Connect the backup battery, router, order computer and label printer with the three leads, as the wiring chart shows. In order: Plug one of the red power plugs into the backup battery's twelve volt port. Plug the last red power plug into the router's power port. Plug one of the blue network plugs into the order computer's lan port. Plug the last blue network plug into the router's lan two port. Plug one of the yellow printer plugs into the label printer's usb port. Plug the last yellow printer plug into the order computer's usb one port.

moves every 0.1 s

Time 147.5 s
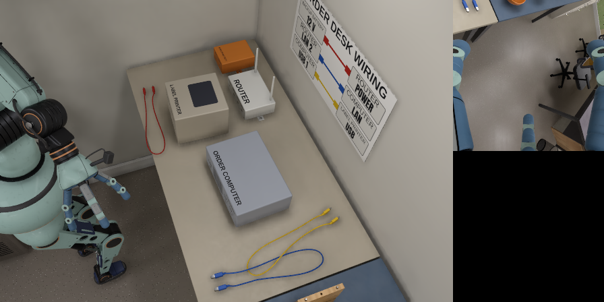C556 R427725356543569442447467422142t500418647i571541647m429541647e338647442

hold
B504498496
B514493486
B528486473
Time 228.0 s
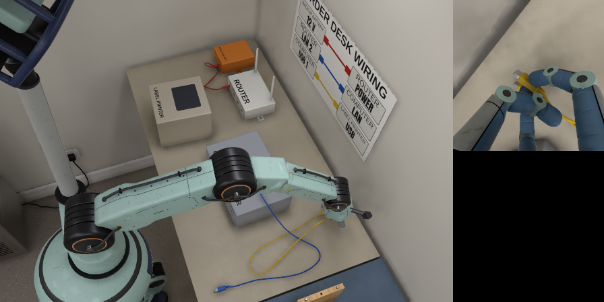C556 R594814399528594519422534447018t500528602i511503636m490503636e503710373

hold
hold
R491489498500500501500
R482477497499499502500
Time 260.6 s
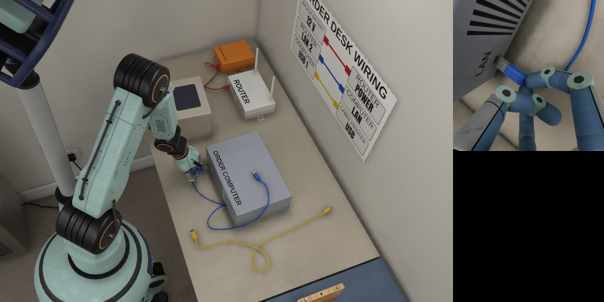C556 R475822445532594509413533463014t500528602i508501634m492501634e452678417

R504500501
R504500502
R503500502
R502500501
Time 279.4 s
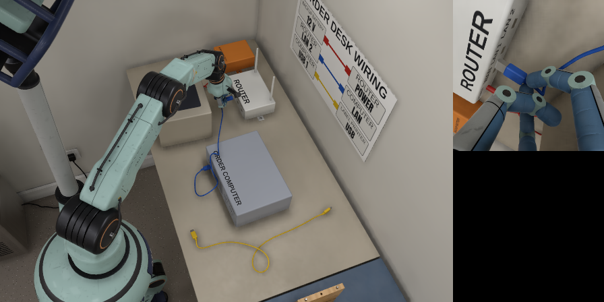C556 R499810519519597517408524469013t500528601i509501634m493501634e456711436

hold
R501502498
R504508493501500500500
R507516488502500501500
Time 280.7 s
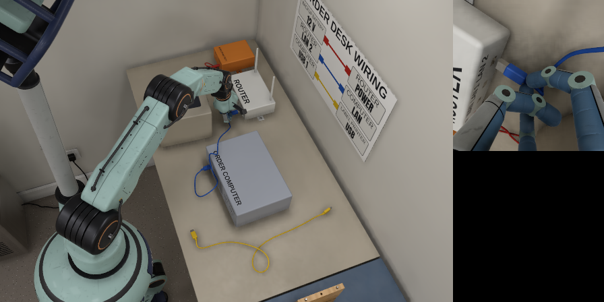C556 R504821511518596520407523470013t500528601i509501634m493501634e461712433

R501500502
R502500502
R504500502
R505500502
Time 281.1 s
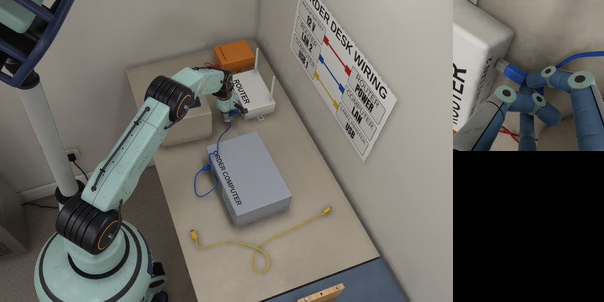C556 R505822511518596520407523470013t500528602i509501634m493501634e462713434

R504500501
Rt500500498
hold
R501500501t500500499
hold
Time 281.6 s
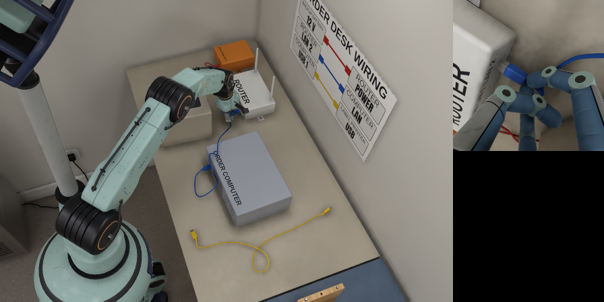C556 R506822512518596520407523470014t500528600i509502634m493502634e462714434

Rt500500501
R501500500t500500502
R502499500500499499500
R503498501500498499500
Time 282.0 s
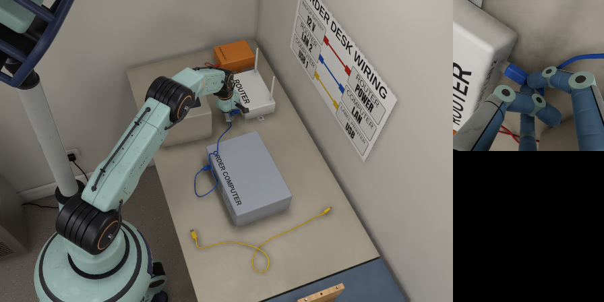C556 R506821512518596520408524469014t500528602i509502635m493502635e462714434

R504499501500498499500
R505500501501498499500
R504500501
R504499502
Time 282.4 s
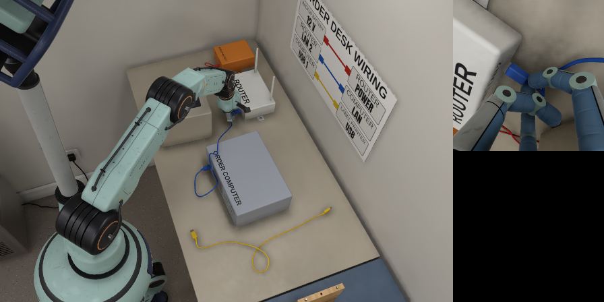C556 R507821512518596521409525467014t500528602i509503635m493503635e463714433

R505500502
R506500502
R506500502
R506500502
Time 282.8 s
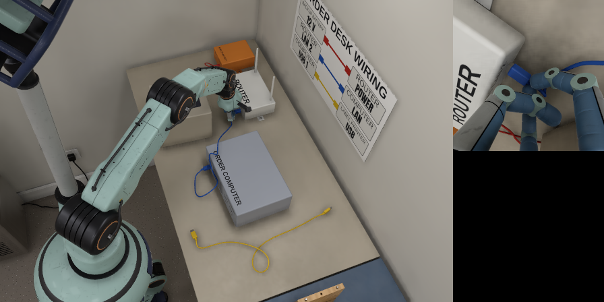C556 R508821512518596521409525467016t500528602i509506635m493505635e463715434

R507500502
R507500502
R507500502
R507500502t500500498
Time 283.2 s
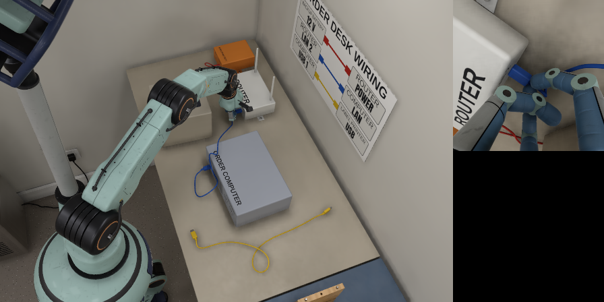C556 R510821513518596521409525467016t500528602i509507635m493506635e463716434

R507500503
R507500503
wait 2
R506501502
hold
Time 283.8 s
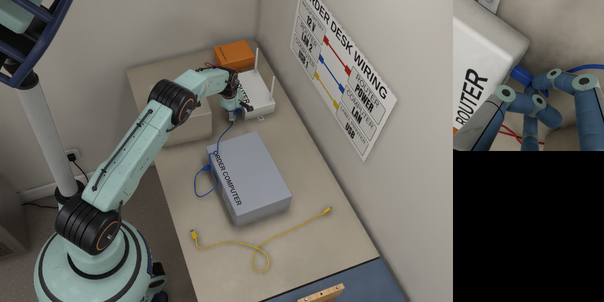C556 R510821513518596521409525467018t500528600i509508636m493508636e464716434

R501501500
R496501499
R495500498500500500500
R496500498
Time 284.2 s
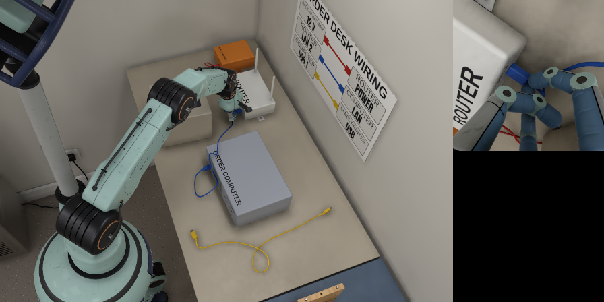C556 R509821512519596522409525467014t500528600i509503635m493503635e463714434

R497500499t500500499
Ri490499494m511499493
Rm511500493
Rt500500501
Rt500500502i509505503m491505505
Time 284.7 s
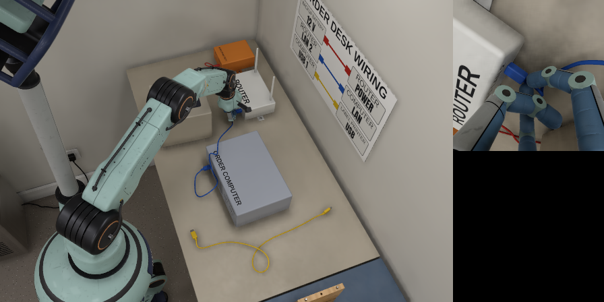C556 R508821512519596522409525467013t500528599i509501634m493501634e463714434

Ri510507504m488508506
Rt500500502i513510507m486510508
Rt500501502i510508506m487509506
Ri501503504m496504504
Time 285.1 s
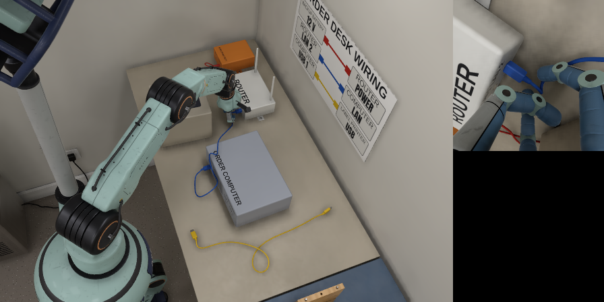C556 R508821512518596521409525467034t500528602i521510641m479511642e463714434

Rt500500498i497500503m500501503
Ri496499503m503499503
Ri499500503
hold
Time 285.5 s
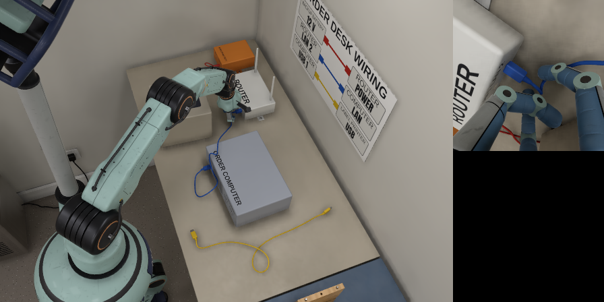C556 R508821512518596521409525467033t500528600i519511645m480511646e463714434

hold
R500494500500500499500t500500501i500500501
R499484498500501498500
R497464492500502495500t500500502
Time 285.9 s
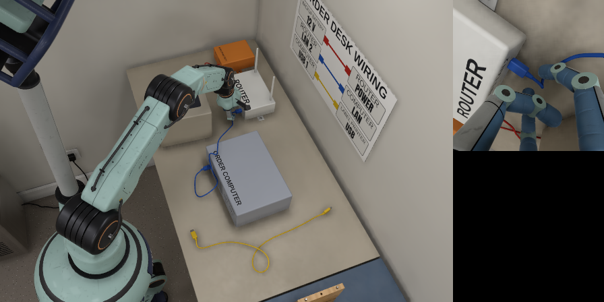C556 R508816511521595521409527468033t500528601i520511647m480511646e462711433

R495447485500503492500
R492441474499504490500
R490447463497504491500
R488454454497504492500
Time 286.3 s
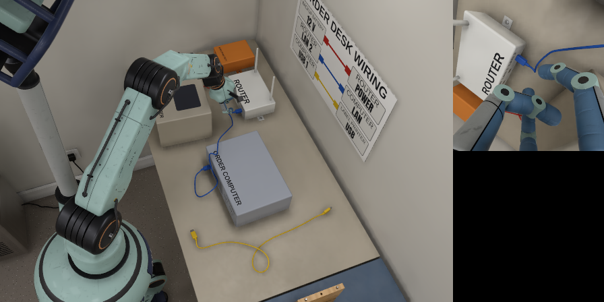C556 R504792499535592519412539472033t500528602i520511647m480511646e455687423

R486462448497504493500
R484469443496503493500
R483475439496503493500
R483481438497503494500
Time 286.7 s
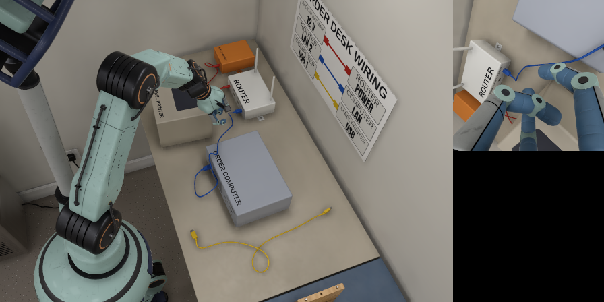C556 R498779473545588514416547475033t500528602i520511647m480511646e447667407

R483485437498503495500
R482490435499502494500
R483494438500502494500
R487498454501501495500
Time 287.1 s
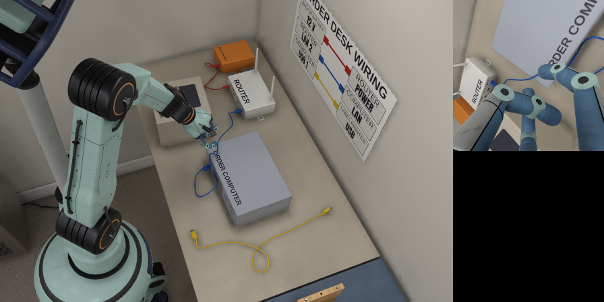C556 R491775447553584514419555477033t500528602i520511647m480511646e439655389

R493501474502500496500
R497502490
R499501497500501499500
hold
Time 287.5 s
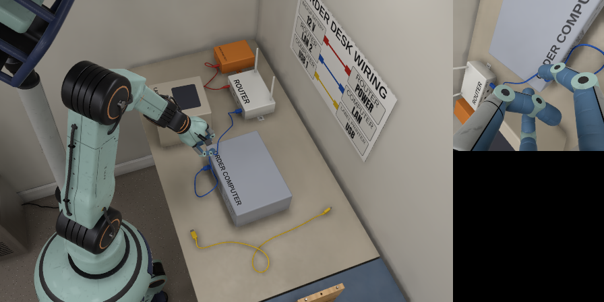C556 R490775443556582515421558478033t500528602i520511647m480511646e437653385

R500500500500500500500
hold
hold
B499502500
B497506500
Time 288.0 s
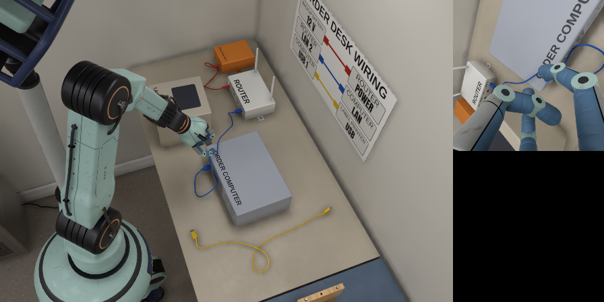C556 R489775443555582515421557478033t500528602i520511647m480511646e437653386

B495510500
B494514500
B492519500
B490523500
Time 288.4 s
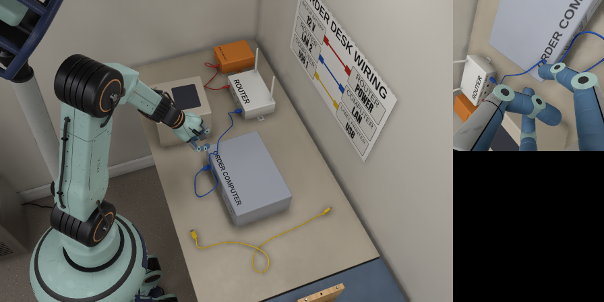C556 R484775448555582515421557478033t500528602i520511647m480511646e432653390

B489525500
B488528500
B486531500
B485532500
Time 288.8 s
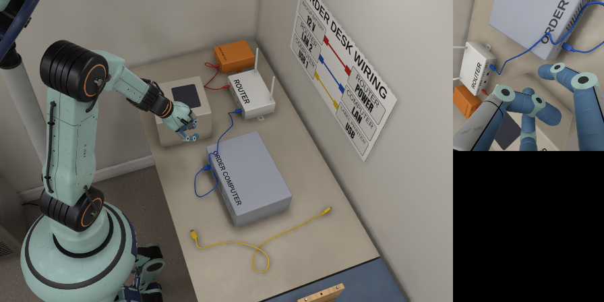C556 R475775459555582515421557478033t500528602i520511647m480511646e423653400

B485534500
B484536500
B483538500
B483538500
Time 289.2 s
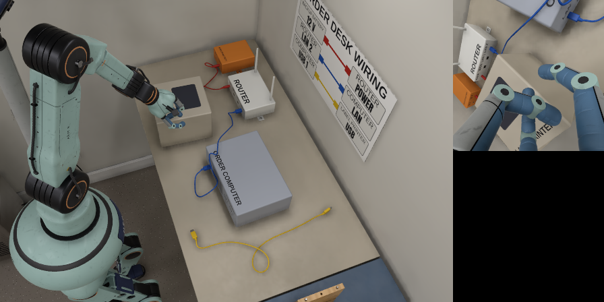C556 R462775471555582515421557478033t500528602i520511647m480511646e411653412

B484538500
B484537500
B484536500
B484535500
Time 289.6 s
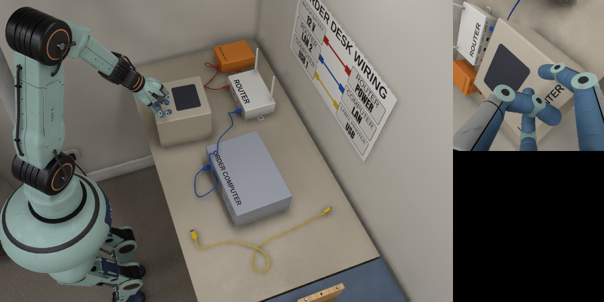C556 R450775484555582515421557478033t500528602i520511647m480511646e399653426

B485533500
B486531500
B487528500
B489525500
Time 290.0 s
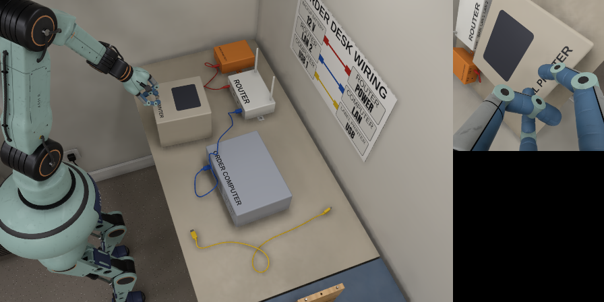C556 R440775495555582515421557478033t500528602i520511647m480511646e389653436

B490522500
B492519500
B494515500
B496510500
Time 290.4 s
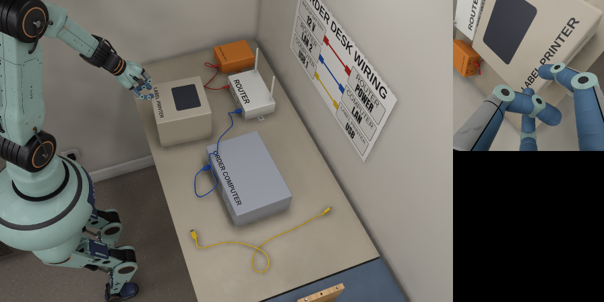C556 R435775501556582515421557478033t500528602i520511647m480511646e383653443

B497506500
R501500499
hold
hold
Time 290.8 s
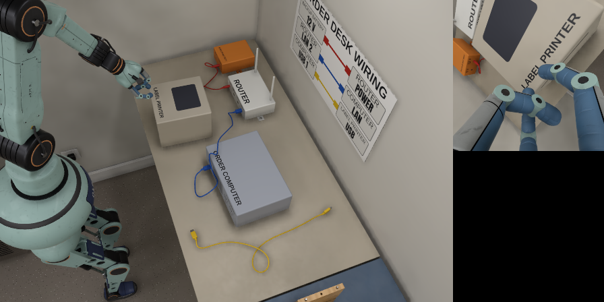C556 R434775501555582515421557478033t500528602i520511647m480511646e382653444

hold
hold
R499500499
R495501496501500498500
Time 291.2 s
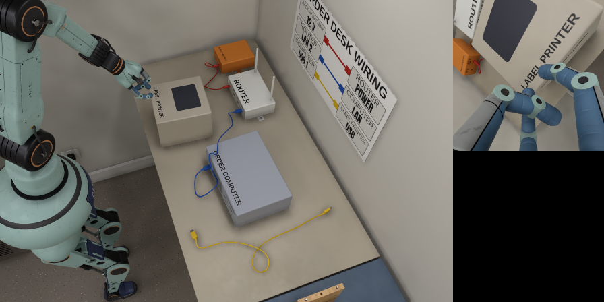C556 R434775501556582515421558478033t500528602i520511647m480511646e382653444

R491504492501500496500
R489511489501500495500
R488518488501500493500
R490525490502500492500
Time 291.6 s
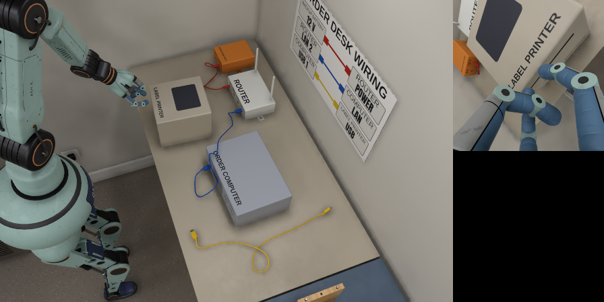C556 R429781496563576516427565480033t500528602i520511647m480511646e381654448

R493532493502500493500
R495537495502500493500
R497539496503500492500
R500539497503500491500
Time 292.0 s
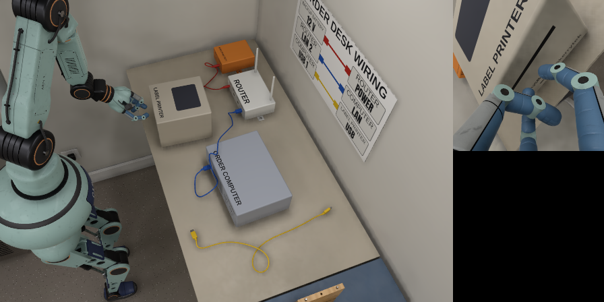C556 R428797494571568519435574482033t500528602i520511647m480511646e385666467

R501538499503499491500
R503529500503499491500
R504518501502500492500
R506508501
